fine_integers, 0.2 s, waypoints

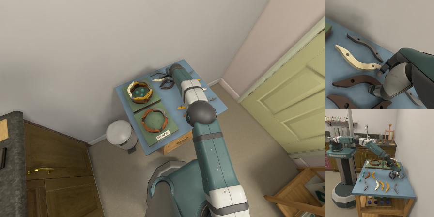R 289 750 19, -5 2 -100, 37 93 0, 15, tips 16 26 124, 15 68 126, 6 44 75. Base. Head 62 63. Camera -30 229 740, 21 40 -89, 88 -47 0
28947,75017,1922,-5902,-30370,-114,1464,1554,2603,12439,1530,6755,12577,647,4378,7452,0,0,0,10833,10998

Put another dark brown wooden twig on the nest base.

28911,74973,1548,-5905,-30371,-124,1451,1551,2584,12458,1523,6731,12575,643,4386,7471,15,0,0,10827,10995
